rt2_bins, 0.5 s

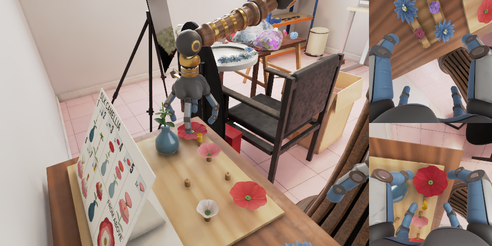R 391 -613 81, 0 0 -100, -59 81 0, 119, tips 0 -69 178, 69 0 178, 0 70 179, -70 0 179. L 582 28 260, 0 0 -100, 0 -100 0, 195, tips 0 110 179, 110 0 179, 0 -110 179, -110 0 179. Camera 939 -42 601, -55 -62 -56, -72 69 -5

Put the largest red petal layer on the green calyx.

0 128 126 118 128 128 128 98 128 128 128 128 128 128 128 128 128 128 128 128 128 128 128 128 128 128 0 128 128 128 128 128 128 128 128 128 128 128 128
